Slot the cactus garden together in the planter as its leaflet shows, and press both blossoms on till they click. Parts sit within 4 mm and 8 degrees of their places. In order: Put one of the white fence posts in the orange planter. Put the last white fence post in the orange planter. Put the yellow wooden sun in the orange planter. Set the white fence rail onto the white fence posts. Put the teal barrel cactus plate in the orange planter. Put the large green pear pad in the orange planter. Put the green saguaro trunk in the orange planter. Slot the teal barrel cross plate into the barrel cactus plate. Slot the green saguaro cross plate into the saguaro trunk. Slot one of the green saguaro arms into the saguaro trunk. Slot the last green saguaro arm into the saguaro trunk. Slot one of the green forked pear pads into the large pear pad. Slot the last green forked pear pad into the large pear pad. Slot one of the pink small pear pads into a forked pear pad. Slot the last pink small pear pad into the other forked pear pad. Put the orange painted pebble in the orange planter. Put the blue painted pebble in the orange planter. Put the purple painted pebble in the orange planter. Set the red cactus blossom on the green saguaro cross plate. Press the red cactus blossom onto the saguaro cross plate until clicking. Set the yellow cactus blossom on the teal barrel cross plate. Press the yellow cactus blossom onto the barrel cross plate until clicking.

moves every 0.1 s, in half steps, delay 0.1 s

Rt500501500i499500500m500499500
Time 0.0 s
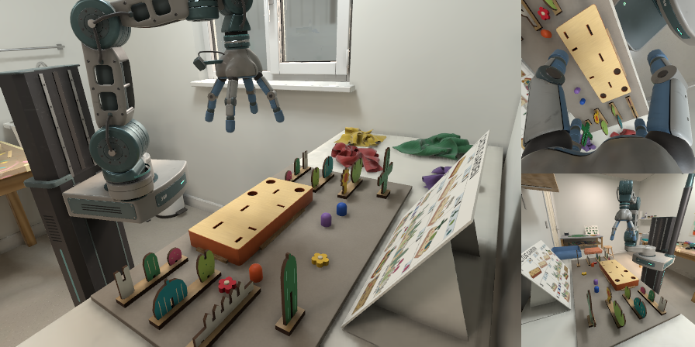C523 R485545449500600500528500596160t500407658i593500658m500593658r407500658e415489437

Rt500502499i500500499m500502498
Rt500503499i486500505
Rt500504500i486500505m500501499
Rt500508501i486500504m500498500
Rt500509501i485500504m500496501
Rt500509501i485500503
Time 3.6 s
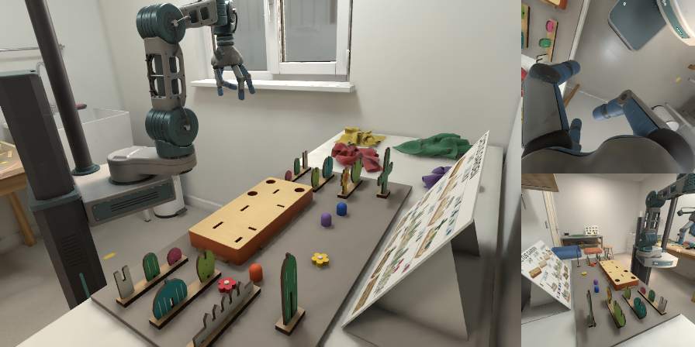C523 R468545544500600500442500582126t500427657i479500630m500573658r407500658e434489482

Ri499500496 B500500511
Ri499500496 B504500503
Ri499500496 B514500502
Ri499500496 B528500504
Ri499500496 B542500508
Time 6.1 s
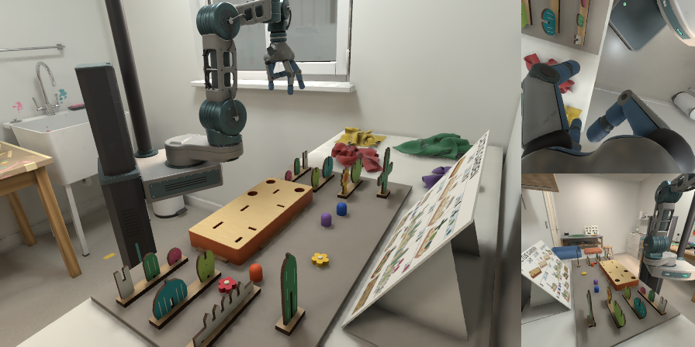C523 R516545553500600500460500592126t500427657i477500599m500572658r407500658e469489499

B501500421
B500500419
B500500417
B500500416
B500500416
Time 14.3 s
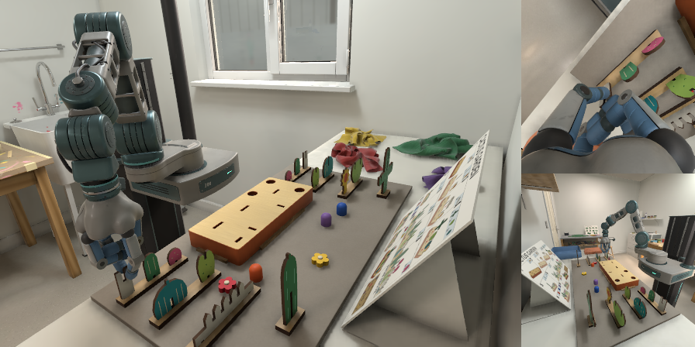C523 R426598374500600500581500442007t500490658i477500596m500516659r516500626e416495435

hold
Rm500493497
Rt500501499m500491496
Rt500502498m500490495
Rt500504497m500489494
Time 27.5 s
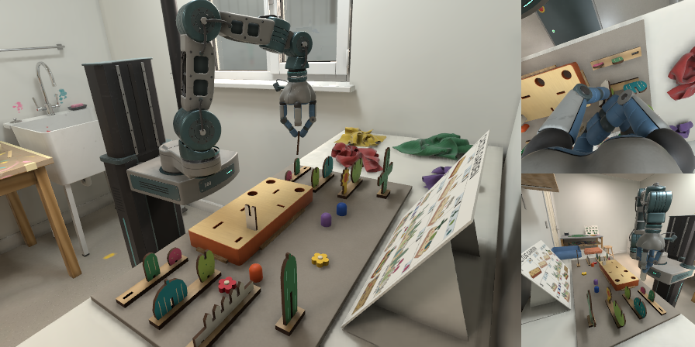C523 R524572498500600500600500491001t500491658i477500596m500511659r516500626e461490470

R476494430500464500500
R476494432500462500500
R476496432500462500500
R476500432498464500500
R476502430498464500500
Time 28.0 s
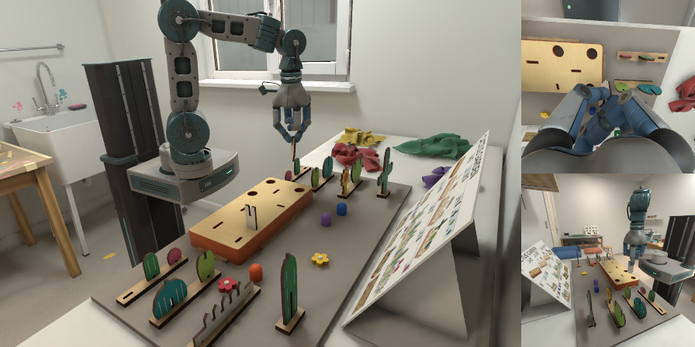C523 R518571479500600501597500525001t500491658i477500596m500511659r516500626e450489464

R476502432498462500500
R476506432500462502500
R476508432500464502500
R476510432498464500500
R476514432498462500500
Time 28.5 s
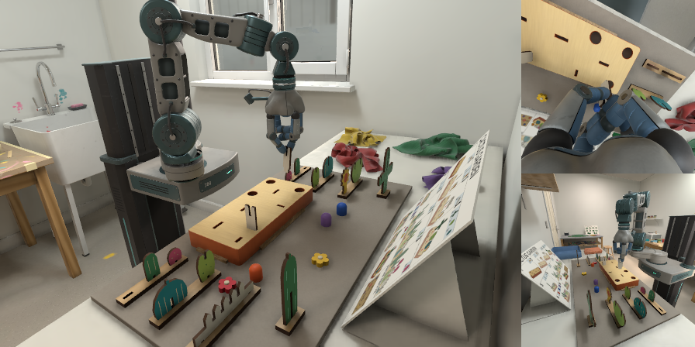C523 R511572461499600501583500555001t500491658i477500596m500511659r516500626e442489461

R477518434500462500500
R477526435500464500500
R478536439498468500500
R481546445498474500500
R488546464500484500500
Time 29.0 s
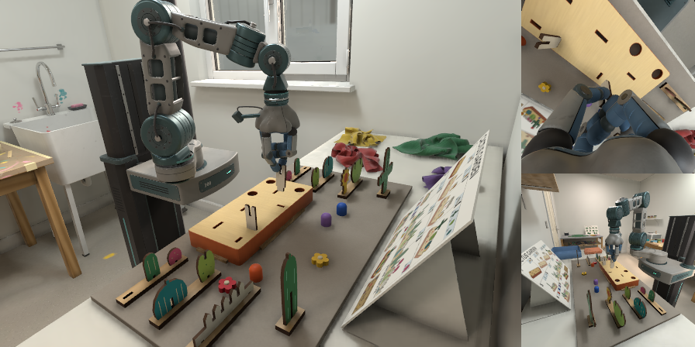C523 R505581442499600500560501580001t500491658i477500596m500511659r516500626e440489458

R494538485
R499522496
R500508500
hold
hold
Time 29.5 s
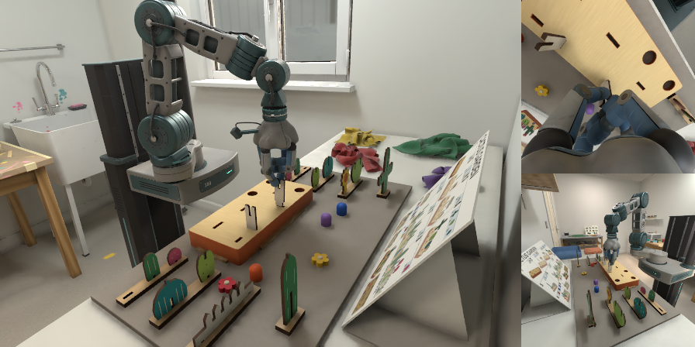C523 R504586440499600500558500582001t500491658i477500596m500511659r516500626e442490457

R500502502502500498500
R503504503505500495500
R500506502
R500508500
R500512500503500497500
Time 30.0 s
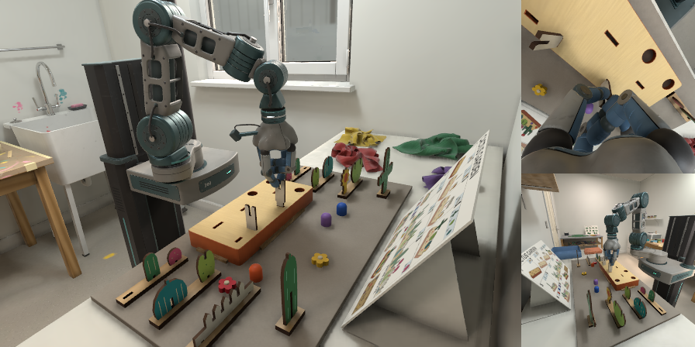C523 R504587441501600502558497582001t500491658i477500596m500511659r516500626e441490456

R497512497507500494500
R495514495507502494500
R495510495505502495500
R498506498503500495500
hold
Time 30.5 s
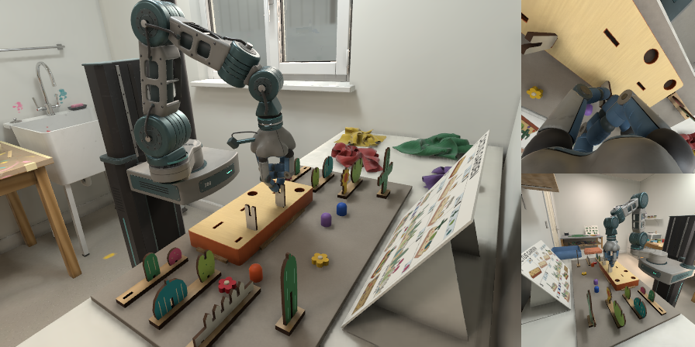C523 R504590440505600507558491581001t500491657i477500596m500512659r516500626e440490455

hold
hold
Rt500492499m500506500
hold
Rt500492499
Rt500493500m500504500
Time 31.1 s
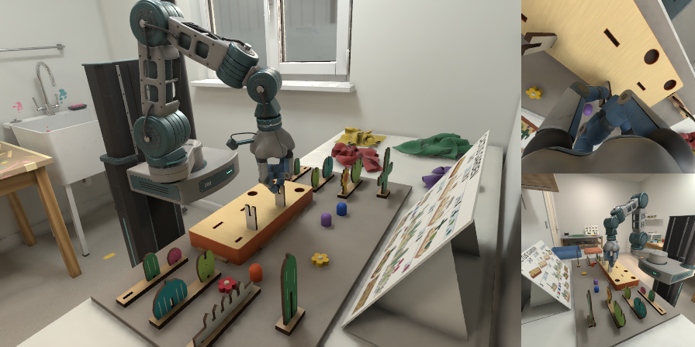C523 R504590440506600507558491581009t500486656i477500596m500515659r516500626e440490455

Rt500497501m500502499
Rt500499501m500501499
Rt500501501m500500499
hold
hold
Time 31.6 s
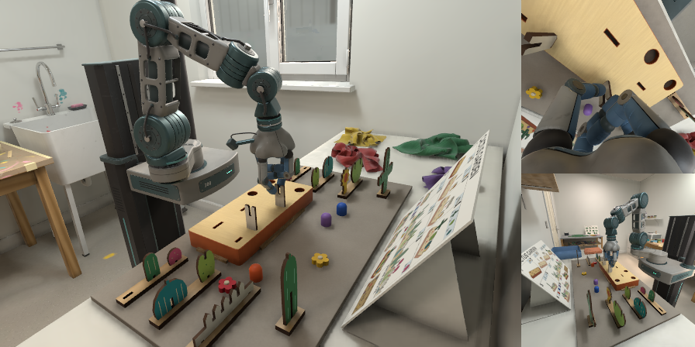C523 R504590440506600507558491581017t500481657i477500596m500518658r516500626e440490455

hold
R500480500
R502462500
R507458505500502502500
R516468509500504502500
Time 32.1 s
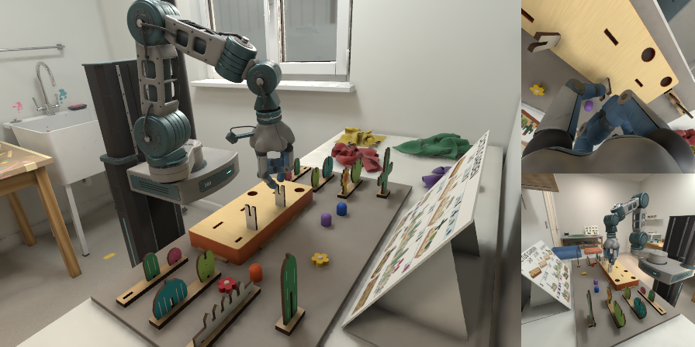C523 R504585440506600507558491581017t500482657i477500596m500518658r516500626e438489456

R531480518500516502500
R540488524500528502500
R545494525498536502500
R542496523498538502500
R540498524500538502500e533506499
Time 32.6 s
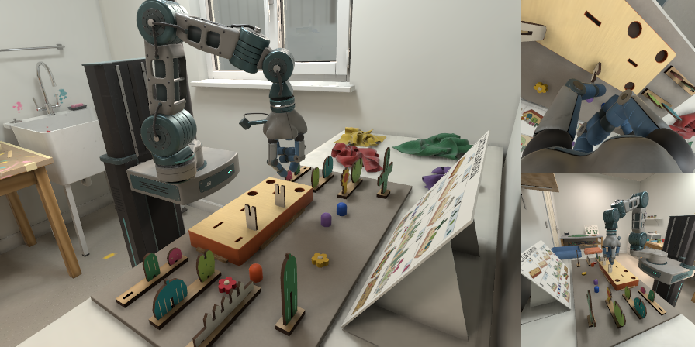C523 R513581445506600505574492567017t500482657i477500596m500518658r516500626e443489457

R540498522500538502500
R540500522500538502500
R542500523500538502500
R540502524500538502500
R540502522498538502500
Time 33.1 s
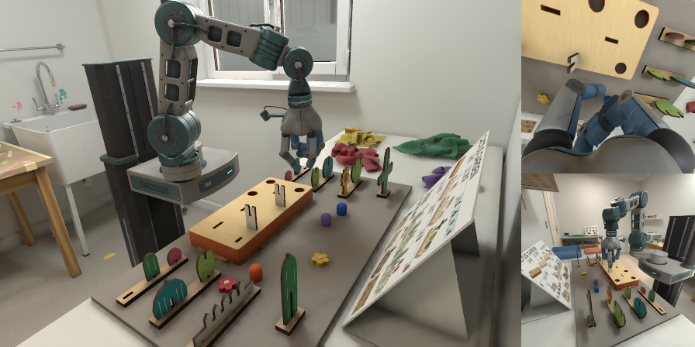C523 R524581451505600504593494537017t500482657i477500596m500518658r516500626e452491458

R540502522498536502500
R540502524500536502500
R540504524500538502500
R540504522498538502500
R540506524498538502500
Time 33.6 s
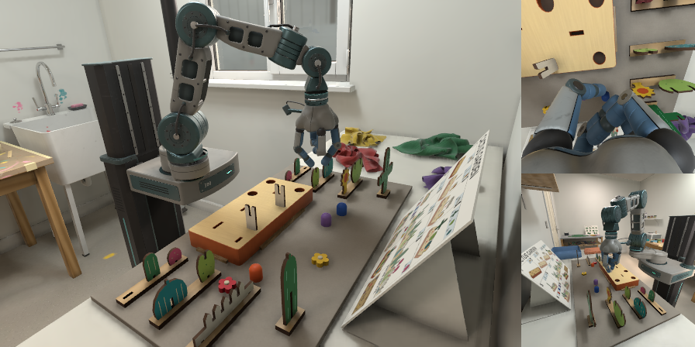C523 R534581457503600502600497503017t500482657i477500596m500518658r516500626e463492460

R540506524500538500500
R540506522500538500500
R540506522500538502500
R538510522498538502500
R538512522498538502500
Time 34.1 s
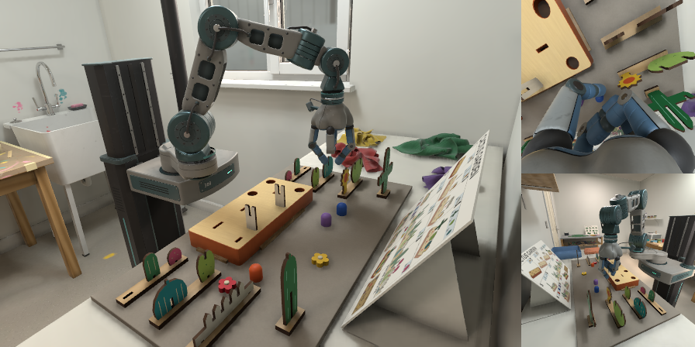C523 R545583463501600501595499468017t500482657i477500596m500518658r516500626e475494463

R540514524500536502500
R542520521500534502500
R533530517500524500500
R521540512500514500500
R510542506
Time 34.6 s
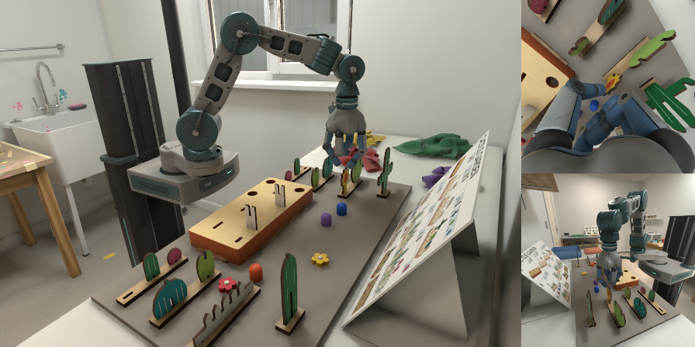C523 R555589468500600500582501443017t500482657i477500596m500518658r516500626e486498467

R503538503
R498524500
hold
hold
hold
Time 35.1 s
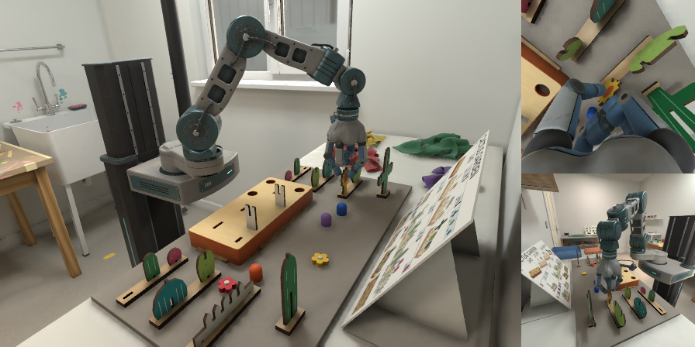C523 R555596469500600501581501442017t500482657i477500596m500518658r516500626e490500468

Rt500509500m500494500
hold
hold
Rm500495499
Rm500495499
Rt500502500m500494499
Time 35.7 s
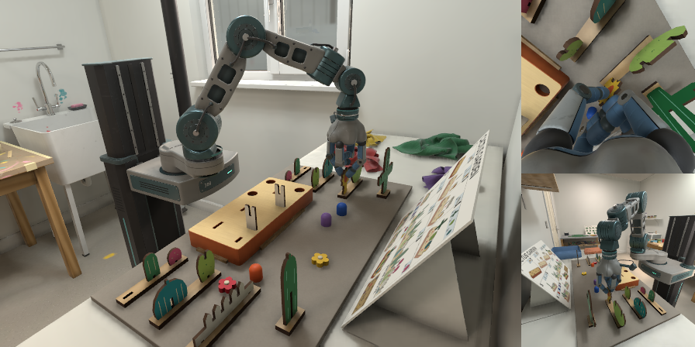C523 R555596469500600501581501442004t500490658i477500596m500512658r516500626e490500468

Rt500503500m500494499
Rt500504499m500493498
Rt500505498m500492497
Rt500505497m500491495
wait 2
R500484500
R500466498
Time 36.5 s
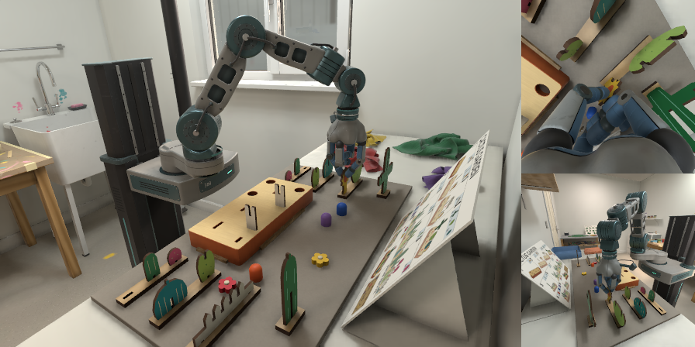C523 R555596469500600501581501442001t500490658i477500596m500510659r516500626e490500468

R496446484e477492491
R492434467e471492482
R487434442
R480442422
R475454409
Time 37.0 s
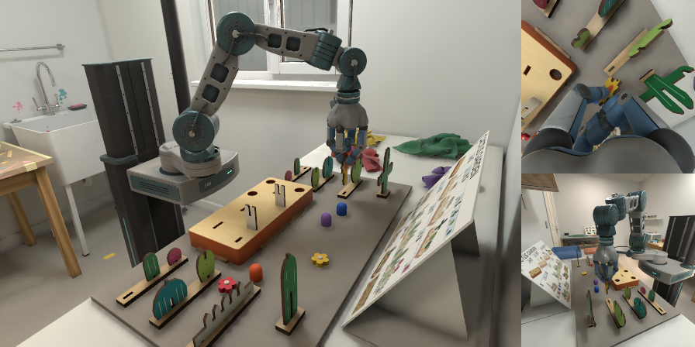C523 R554582462500600501581500442001t500490658i477500596m500510659r516500626e484498464

R470462404
R464470404
R458476405
R450480407
R443482412
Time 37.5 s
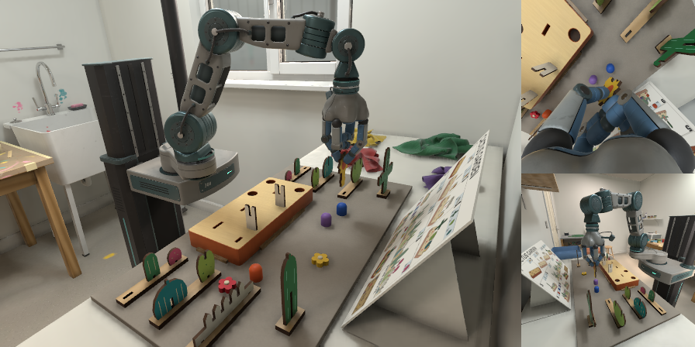C523 R545572437500600501581501442001t500490658i477500596m500510659r516500626e476496456

R434486419
R427492424
R418494430
R412498440
R408502449
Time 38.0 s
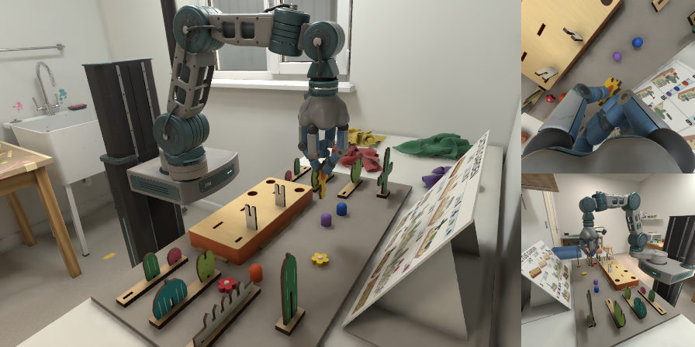C523 R527569416500600501581500442001t500490658i477500596m500510659r516500626e464494449

R404506456
R402508465500500502500e429492496
R399512472
R399520478
R402526483
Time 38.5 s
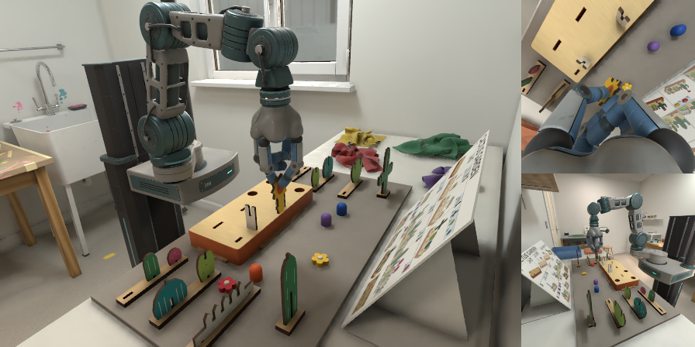C523 R501571405499600501581501442001t500490658i477500596m500510658r516500626e445491448

R411536488
R424544491
R454544496
R481536498
R496522499
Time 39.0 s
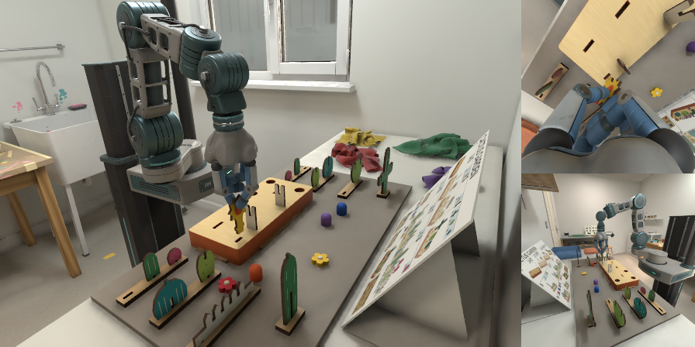C523 R480581402499600501581501442001t500490658i477500596m500510658r516500626e433490450

hold
hold
hold
R500502502
R500504502
R500506502
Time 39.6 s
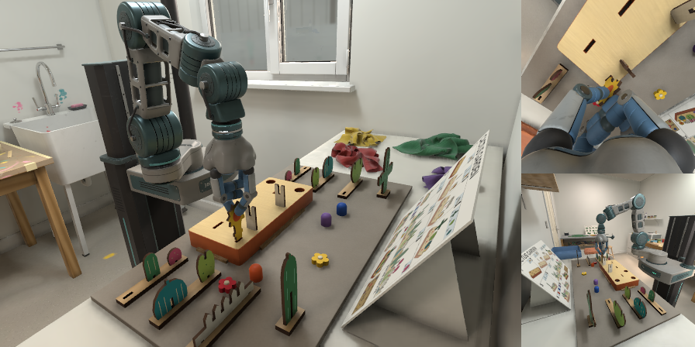C523 R479584402499600501581501442001t500490658i477500596m500510658r516500626e434490449

R500508500
R500510500
R498512500500500498500
R498512500
R498512500
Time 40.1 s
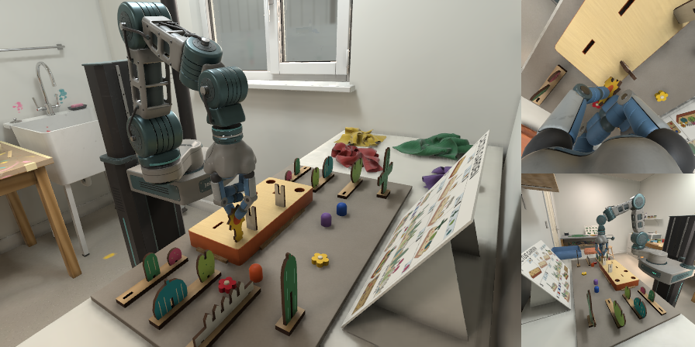C523 R479586402499600501581501442001t500490658i477500596m500510658r516500626e434491449

hold
hold
hold
Rt500492499m500506500
hold
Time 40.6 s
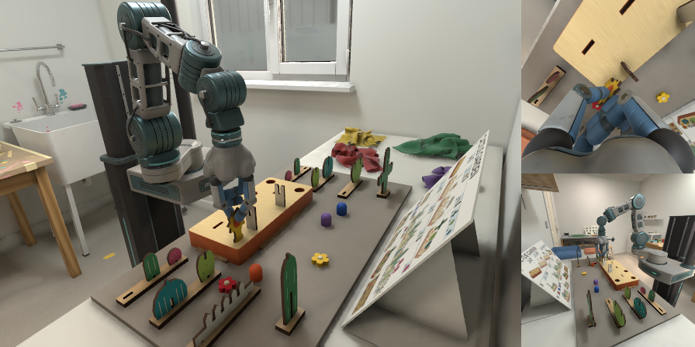C523 R479588402500600501581501442002t500490658i477500596m500510658r516500626e434491448

Rt500492499
Rt500493500m500506500
Rt500498501m500503500
Rt500501501
Rm500500499
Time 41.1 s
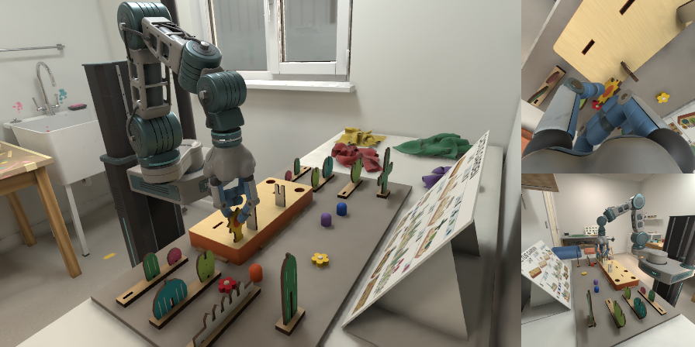C523 R479588402500600501581501442019t500480658i477500596m500518658r516500626e434491448

hold
hold
hold
R500496500
R500480500
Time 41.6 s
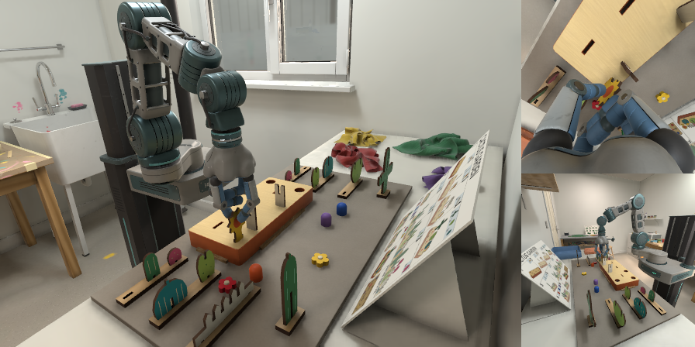C523 R479588402500600501581501442017t500482658i477500596m500518657r516500626e434491448

R501460494
R498444474
R497442451
R493456426
R493474407
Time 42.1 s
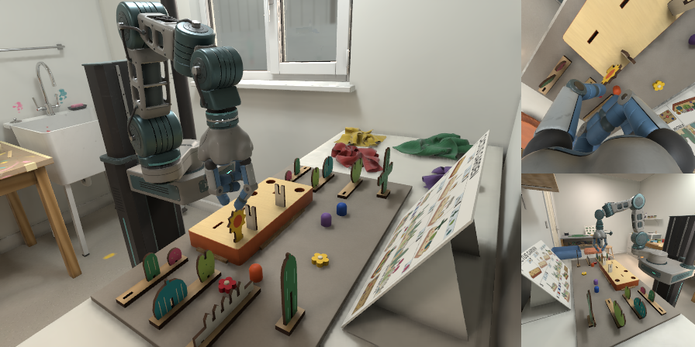C523 R478576395500600501581500442017t500482658i477500596m500518657r516500626e433490449

R493496397
R493514397
R492534403
R494552409
R495572423
